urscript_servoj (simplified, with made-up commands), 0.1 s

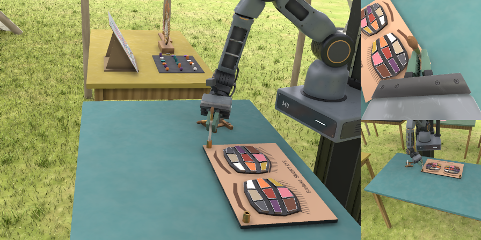R joints 25 46 122 100 55 -166, 493 -31 886, 57 63 -53, 74 -67 0, 7. Torso joints 551. Base. Camera 1180 1017 1441, -44 -80 -40, -89 46 5
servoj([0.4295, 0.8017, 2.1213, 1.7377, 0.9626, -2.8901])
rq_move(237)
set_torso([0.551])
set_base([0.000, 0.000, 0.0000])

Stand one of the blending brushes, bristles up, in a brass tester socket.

servoj([0.4263, 0.7979, 2.1198, 1.7328, 0.9522, -2.8793])
rq_move(255)
set_base([0.000, 0.000, 0.0001])
